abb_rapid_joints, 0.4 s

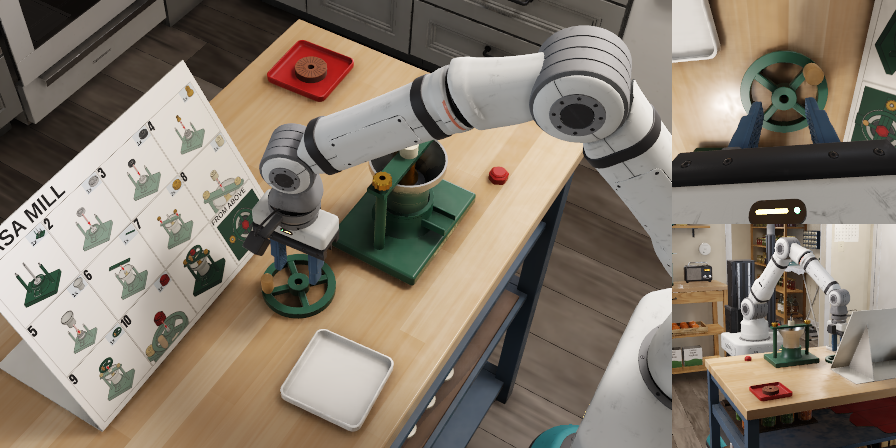R joints -17 34 93 1 53 104, 609 173 50, 0 1 -100, 100 6 0, 45. Torso joints 442. Base. Camera 142 834 1116, 33 -55 -77, -86 -52 0
MoveAbsJ [-17.3,33.9,92.5,0.6,53.3,103.7], vmax, fine, tool0;
g_MoveTo 45.5;
Set_torso [441.5];
Set_base [0.0,0.0,0.0];

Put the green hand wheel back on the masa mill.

MoveAbsJ [-17.3,36.6,94.0,0.6,49.2,103.7], vmax, fine, tool0;
